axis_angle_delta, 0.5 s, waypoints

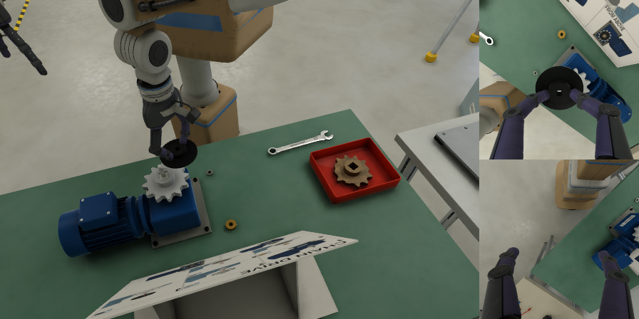R 362 -190 339, 0 0 -100, 0 100 0, 126, tips 0 -74 146, 0 74 147. L 324 214 227, 0 0 -100, 100 6 0, 31, tips 0 25 146, 0 -23 146. Base. Camera 604 595 718, -51 -38 -77, -54 84 -6

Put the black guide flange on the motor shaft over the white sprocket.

right position: 0.0 -0.1 0.0; rotation: 0.89 -0.46 0.04 0.1; thumb: 0.0 0.0 0.0; index: 0.0 0.0 0.0
left position: 3.7 -3.2 -1.5; rotation: -0.71 -0.70 -0.08 0.2; gripper: 1.6; thumb: 0.0 -0.9 -0.3; index: 0.0 1.4 -0.5
base: 0.0 0.0 0.0
